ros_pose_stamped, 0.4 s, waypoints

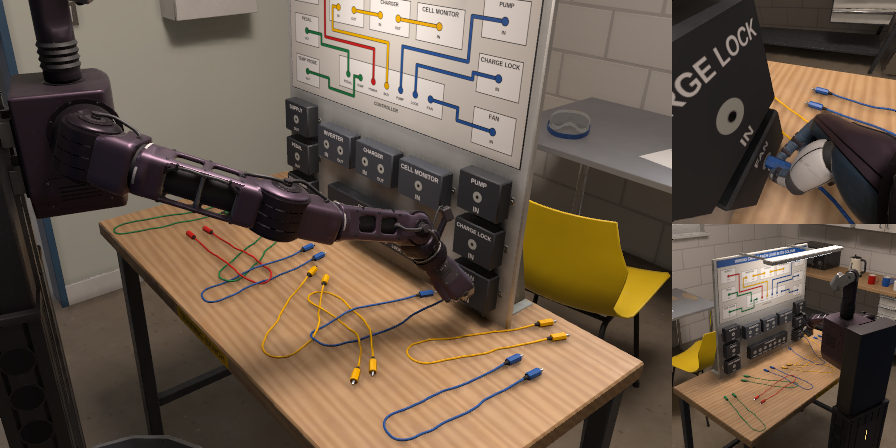R 708 -279 878, 49 47 -74, 28 -88 -37, 3, tips 12 30 104, 13 52 106, 6 38 53, -9 36 47, -18 35 43. Base. Camera 69 -1192 1568, 34 83 -45, 93 -38 0
pose: {position: {x: 0.7082, y: -0.2793, z: 0.8775}, orientation: {x: -0.928, y: -0.082, z: -0.283, w: 0.227}}
gripper: {position: 0.0026}
thumb: {thumb_x: 0.0120, thumb_y: 0.0295, thumb_z: 0.1037}
index: {index_x: 0.0128, index_y: 0.0515, index_z: 0.1062}
middle: {middle_x: 0.0055, middle_y: 0.0378, middle_z: 0.0529}
ring: {ring_x: -0.0086, ring_y: 0.0364, ring_z: 0.0469}
little: {little_x: -0.0183, little_y: 0.0348, little_z: 0.0429}
base: {forward: 0.0000, left: 0.0000, turn_left: 0.000}

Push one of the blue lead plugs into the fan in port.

pose: {position: {x: 0.6893, y: -0.2846, z: 0.8750}, orientation: {x: -0.930, y: -0.044, z: -0.292, w: 0.217}}
gripper: {position: 0.0147}
thumb: {thumb_x: 0.0129, thumb_y: 0.0213, thumb_z: 0.1043}
index: {index_x: 0.0122, index_y: 0.0587, index_z: 0.1058}
middle: {middle_x: 0.0055, middle_y: 0.0378, middle_z: 0.0573}
ring: {ring_x: -0.0086, ring_y: 0.0354, ring_z: 0.0509}
little: {little_x: -0.0178, little_y: 0.0327, little_z: 0.0459}
base: {forward: -0.0004, left: -0.0003, turn_left: -0.001}
